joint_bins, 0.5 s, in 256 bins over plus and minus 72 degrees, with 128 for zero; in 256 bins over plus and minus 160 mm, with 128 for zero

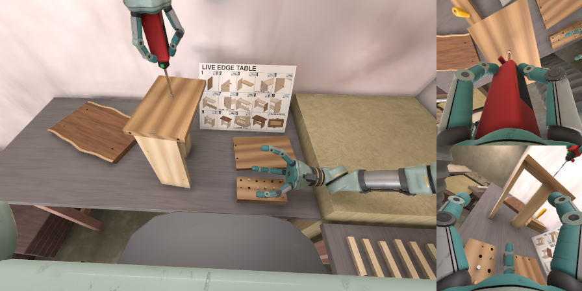R joints 72 56 -126 103 15 61 91, 375 -118 1039, 7 100 5, 100 -7 6, 135, tips 0 -76 147, 66 38 147, -65 37 147. L joints 123 25 -107 74 -101 117 -83, 548 162 1315, 3 -1 -100, 0 -100 1, 39, tips 0 24 145, 22 -16 145, -29 -12 145. Torso joints 498. Base. Head 2 53. Camera 96 1 1526, 60 3 -80, 4 -100 0

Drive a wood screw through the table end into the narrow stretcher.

128 128 128 128 128 128 128 243 128 128 128 128 128 128 128 128 128 128 128 128 129 128 128 129 44 128 128 128 128 128 128 128 128 128 128 128 128 128 128 128
